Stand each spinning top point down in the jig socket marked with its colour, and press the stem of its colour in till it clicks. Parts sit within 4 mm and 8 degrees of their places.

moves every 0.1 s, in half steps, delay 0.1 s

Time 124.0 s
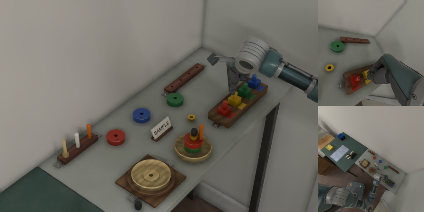C539 R556745567499600499492501600000t513540625i517552626m507544570r490541563l479539557e634718513

R482520477t502513496i501489496m500500498r500501498l500501499e491508493
R494522490r500500497l500500498
R499518496t502505499i499497499m500500497r500500497l500500498
R501516497t503504499i501499500m500500499r499500500
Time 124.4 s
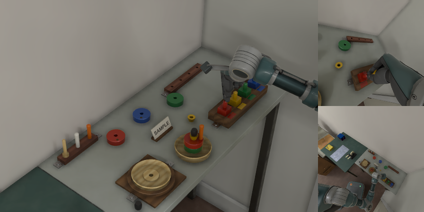C539 R553749565499600499492501600000t512541625i517550625m507544568r490541561l479540555e632719512

R501516497t503506498i501496499m500500502r500500501l500500501
R500520496t503510497i501493498m500500502
R500526496t503511497i501490496m500500499r500500499l500501500
R503526497l500501499
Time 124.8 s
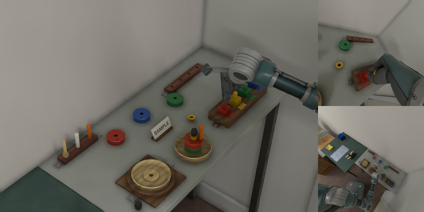C539 R553749565498600500492500600000t512539625i517547624m507544569r490541561l478540556e632719511

R503526497
Rl501500499
hold
R502522495t504512497i501495498
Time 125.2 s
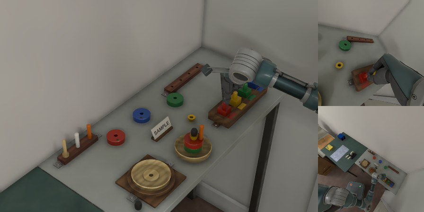C539 R553749565498600500492500600000t511537626i517546624m507544567r490541560l479540555e632719511

R502506495t501505499i500498500l499500500
R502484495t500499500i500501500
R501462497i500501500
R501442497503500501500t501497500i499504501m500500502r500500502l501500501
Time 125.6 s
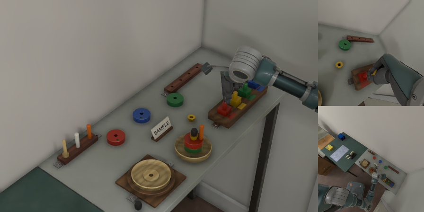C539 R553745565499600499492501600000t511536626i517548624m507544568r490541560l478540555e632719512

R512432498t502494499i498510501m500500504r500499503l501500502e504482522
R527430503502500499500t503490499i498515501m500500505r500499504
R545436511t502486499i498518500m500500504l500500502
R561448513t502484499i499519500r500500502
